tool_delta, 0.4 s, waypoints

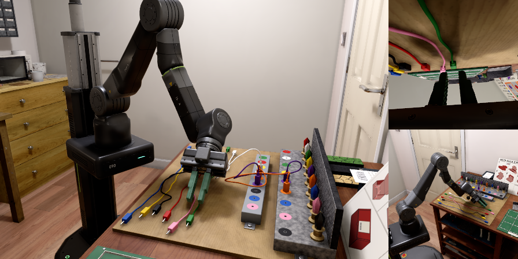R 4 359 617, -24 56 -79, 96 0 -29, 17. Camera 407, 0 30 95, 100 0 0

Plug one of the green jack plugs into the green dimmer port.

R500500522
